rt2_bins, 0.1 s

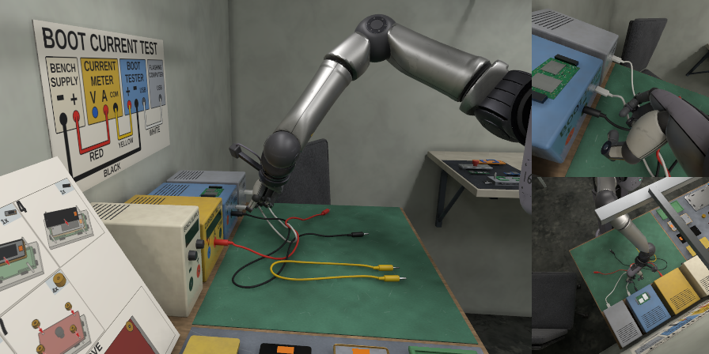R 518 -355 883, 47 -9 -88, -41 -90 -12, 14, tips 14 21 90, 14 58 92, 6 37 62, -8 34 55. Base. Camera 557 522 1200, -8 -96 -26, -100 8 -1

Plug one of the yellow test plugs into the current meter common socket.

0 120 136 130 142 123 107 210 128 128 128 128 128 128 128 128 128 128 128 128 128 128 128
